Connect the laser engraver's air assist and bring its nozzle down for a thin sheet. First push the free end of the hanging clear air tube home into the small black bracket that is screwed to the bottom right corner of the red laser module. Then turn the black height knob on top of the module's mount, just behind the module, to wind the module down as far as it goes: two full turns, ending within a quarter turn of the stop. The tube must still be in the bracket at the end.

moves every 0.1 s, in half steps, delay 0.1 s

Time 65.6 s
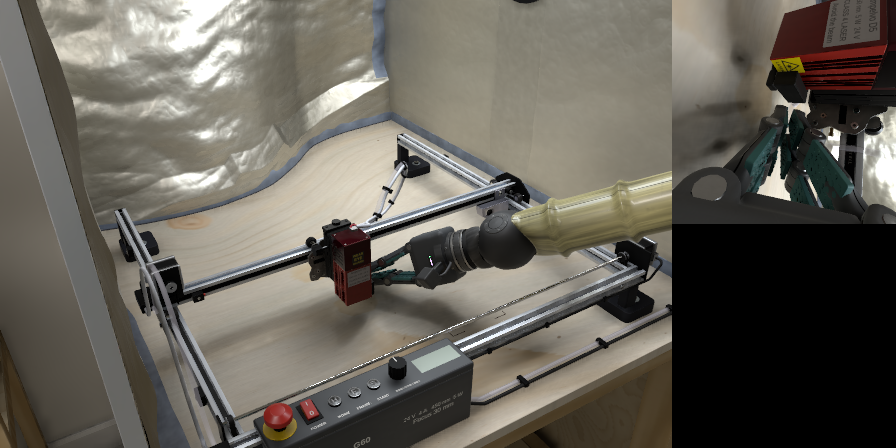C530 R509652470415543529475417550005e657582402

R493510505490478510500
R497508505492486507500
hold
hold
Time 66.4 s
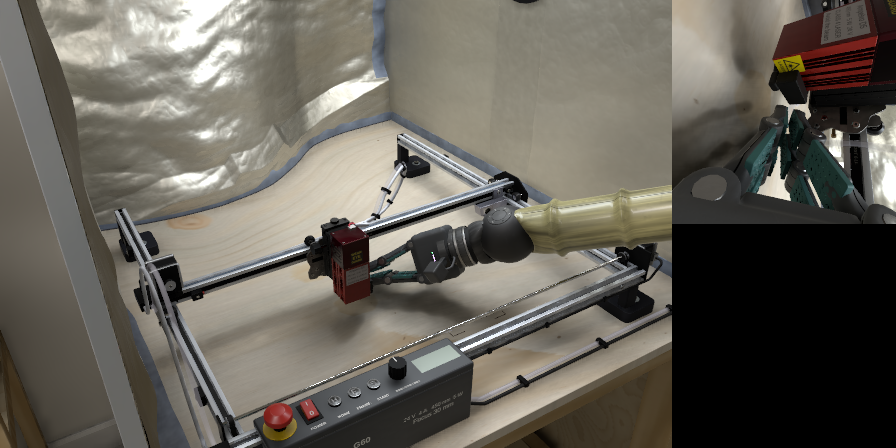C530 R509653470410539519475418551005e659591403

hold
hold
R502506502
R501508504
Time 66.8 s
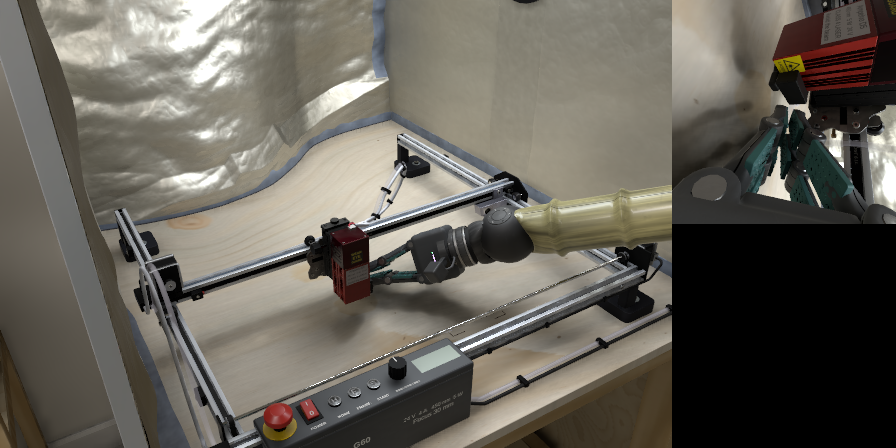C530 R509653470410539519475418551005e659592403

R503508507
R503510507
R503510507
R503510507
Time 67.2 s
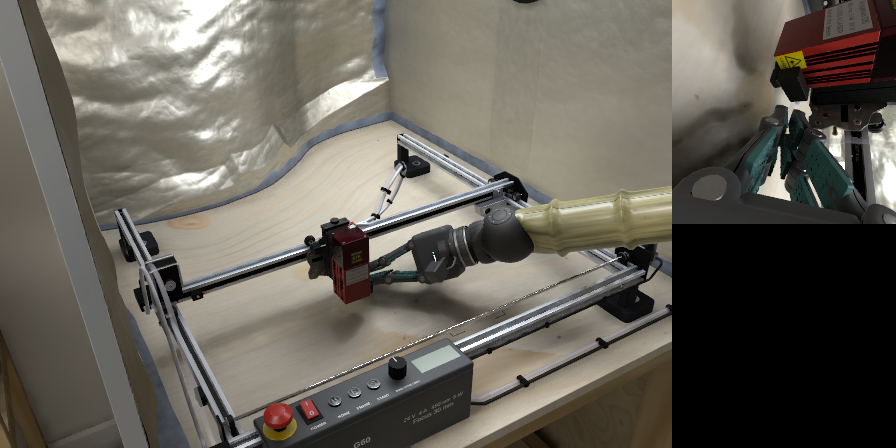C530 R509653471410539519475418551005e659592404

R503508505
hold
hold
hold
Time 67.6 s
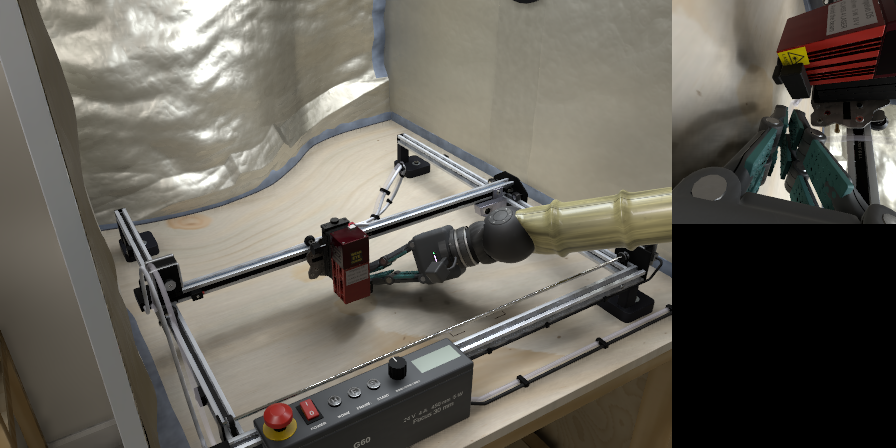C530 R509654471410539519475418551005e660593404

R500504502496496499500
R498502502494494499500
R498502502494494499500
R496500501494494501500
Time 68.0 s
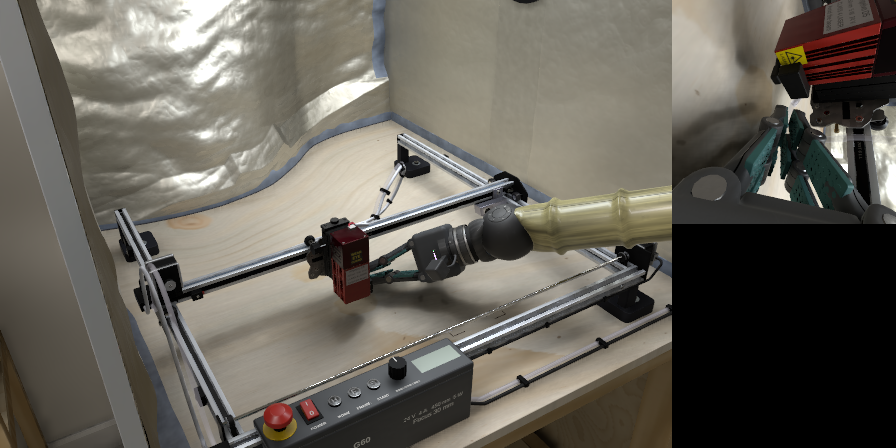C530 R509653471410540515473419552005e659593404

R496498501494494501500
R496498501496494501500
R496496501496494501500
R494494499494494501500
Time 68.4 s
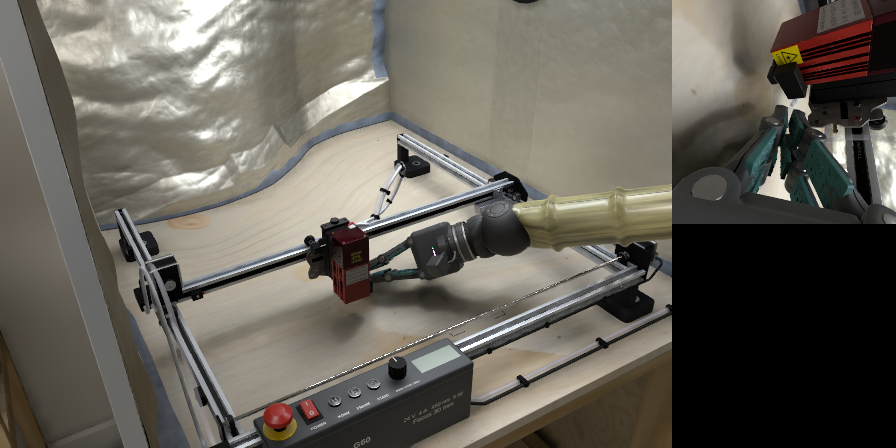C530 R508653472409539511472420553005e658595404

R494494501494494501500
R494494499495492503500
R494496499495490503500
R496498501496490501500
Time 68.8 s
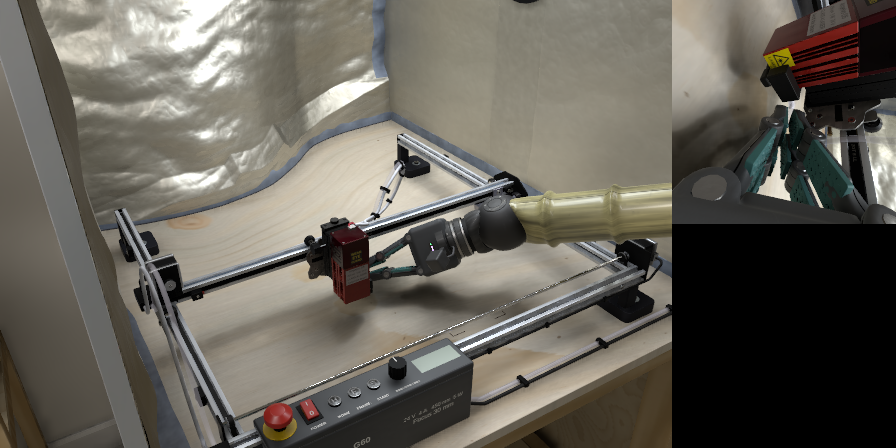C530 R507652472408538504470421554005e656596404

R494496499498490502500
R494494499498490502500
R495494497498492502500
R495494497498494502500
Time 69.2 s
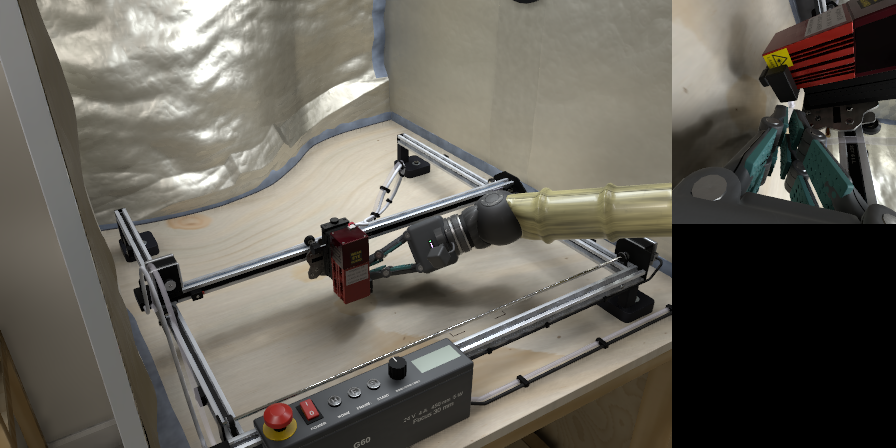C530 R507652472407537498467421553005e654598404

R495492497498494500500
R493490494498494500500
hold
R497492497498498502500
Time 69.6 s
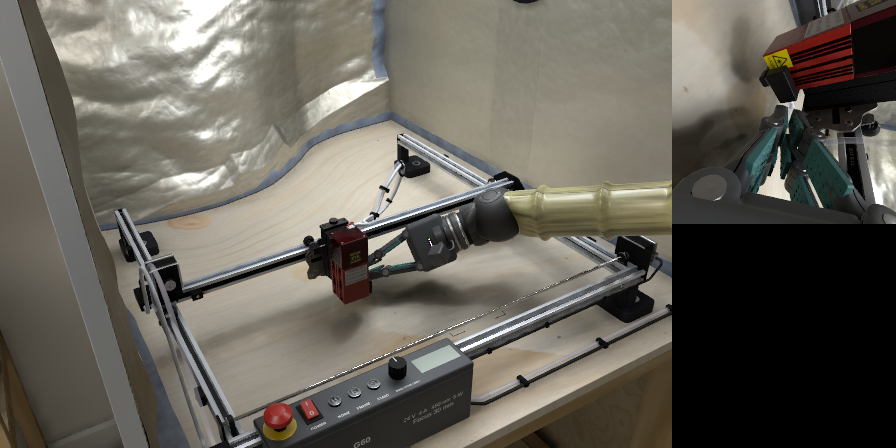C530 R506651471408538495465422552005e653598404

hold
hold
R497492497
hold
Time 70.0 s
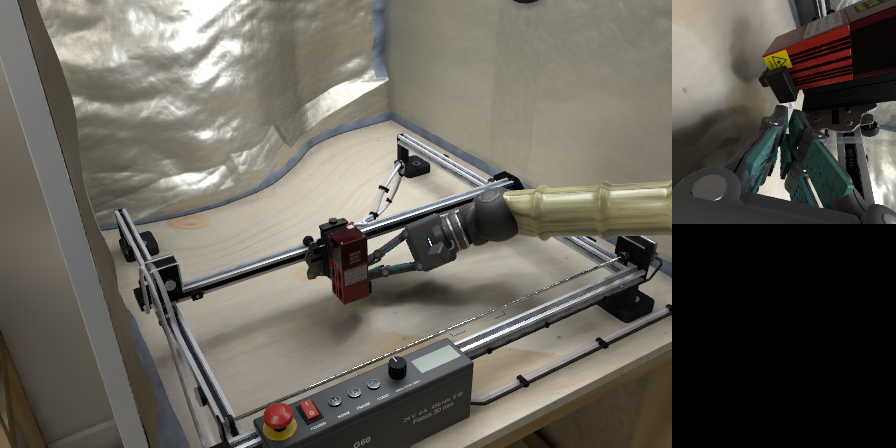C530 R506651471407538495465422552005e652598405

hold
R497494497498500502510
R498496498498500502506
R498494500
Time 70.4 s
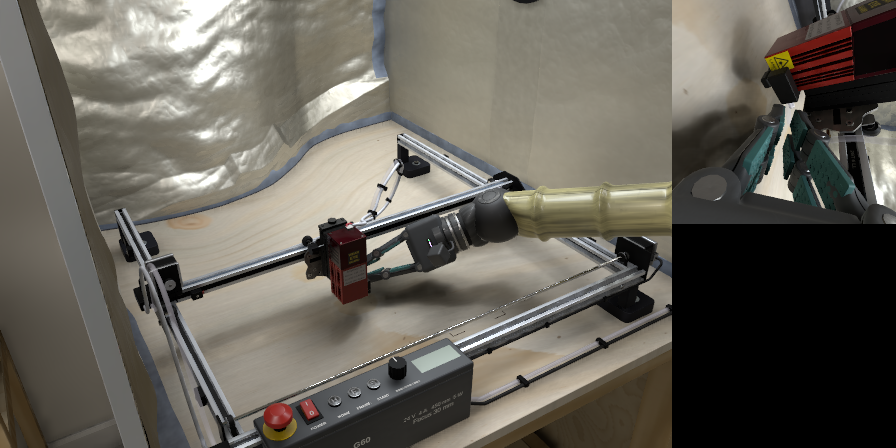C530 R506652471407537495466422552012e652598405

hold
hold
hold
R500496500
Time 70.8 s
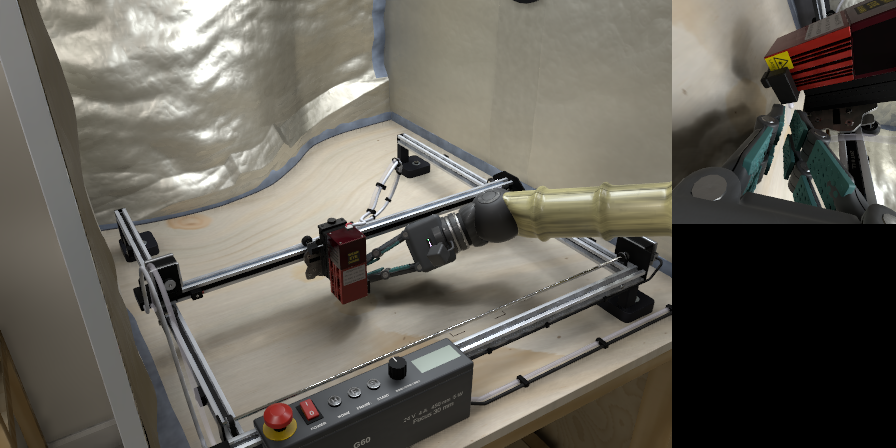C530 R506652471407537495466422552011e652599405

R504498499
R508498500
R512498503500498500497
R516498503500498500494
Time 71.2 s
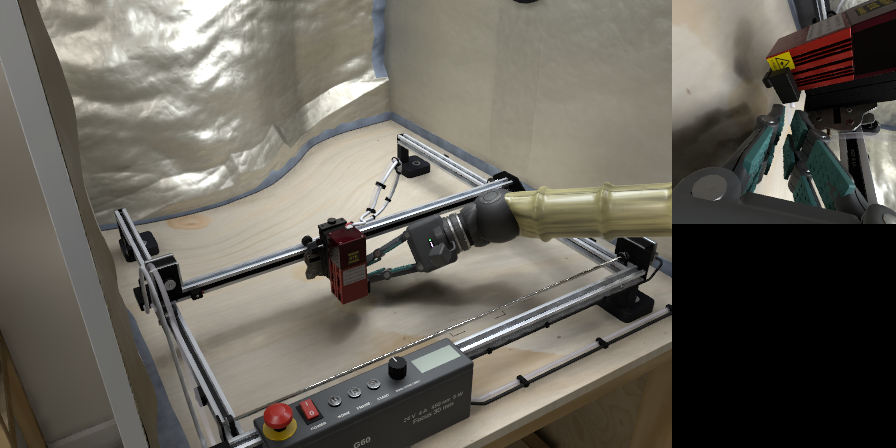C530 R507651471407537494466422552009e653599405

R520500502
R523504499498500500510
R527502500
R518502500500500498500
